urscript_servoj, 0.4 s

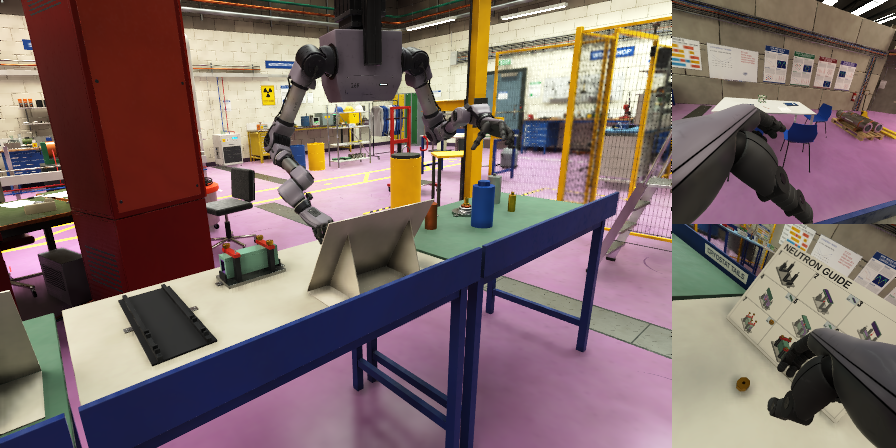R joints -28 21 103 57 -43 -45, 281 -283 111, 0 18 -98, 85 52 10, 38, tips 15 20 124, 23 73 125, 5 74 125, -11 40 66, -27 38 59. L joints -18 30 132 29 -41 52, 459 262 427, 40 -63 -66, -91 -32 -24, 96, tips 15 12 123, 26 -105 124, 5 -106 125, -16 -106 122, -40 -102 103. Torso joints 764. Base. Camera 1551 -743 569, -89 35 -28, 38 93 -4
servoj([-0.4868, 0.3737, 1.7911, 0.9910, -0.7545, -0.7817]) # right
rq_move(153) # right
set_thumb([0.015, 0.020, 0.124]) # right
set_index([0.023, 0.073, 0.125]) # right
set_middle([0.005, 0.074, 0.125]) # right
set_ring([-0.011, 0.040, 0.066]) # right
set_little([-0.027, 0.038, 0.059]) # right
servoj([-0.3144, 0.5244, 2.3066, 0.4990, -0.7243, 0.9020]) # left
rq_move(0) # left
set_thumb([0.015, 0.012, 0.123]) # left
set_index([0.026, -0.105, 0.124]) # left
set_middle([0.005, -0.106, 0.125]) # left
set_ring([-0.016, -0.106, 0.122]) # left
set_little([-0.040, -0.102, 0.103]) # left
set_torso([0.764])
set_base([0.000, 0.000, 0.0000])

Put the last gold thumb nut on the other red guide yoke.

servoj([-0.3473, 0.2383, 1.7119, 0.9005, -1.1161, -1.2621]) # right
rq_move(154) # right
set_ring([-0.011, 0.040, 0.065]) # right
servoj([-0.3145, 0.5270, 2.3062, 0.5010, -0.7230, 0.9030]) # left
set_base([0.000, 0.000, -0.0002])
